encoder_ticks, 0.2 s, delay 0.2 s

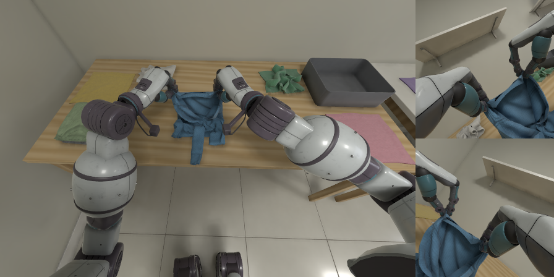R joints 54 47 -43 139 -2 -60 55, 647 -79 1007, 62 20 -75, 72 23 66, 0, tips 20 46 154, 27 65 155, 6 63 154. L joints 34 14 -8 136 25 -61 -1, 657 84 1005, 58 -29 -76, -68 34 -65, 0, tips 17 -51 153, 26 -66 155, 5 -62 155. Torso joints 443. Base. Head -5 57. Camera 203 -6 1385, 54 -4 -84, -8 -100 0
2657,2584,1554,3628,2021,1367,2678,0,20,46,154,27,65,155,6,63,154,2435,2212,1953,3593,2333,1353,2036,0,17,-51,153,26,-66,155,5,-62,155,443,0,0,2048,1996,2700

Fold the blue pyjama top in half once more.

2722,2595,1570,3629,2088,1360,2667,0,25,77,141,29,43,146,7,55,149,2508,2212,1958,3590,2358,1308,2052,0,25,-79,141,29,-45,146,7,-51,149,444,0,0,2048,1998,2700
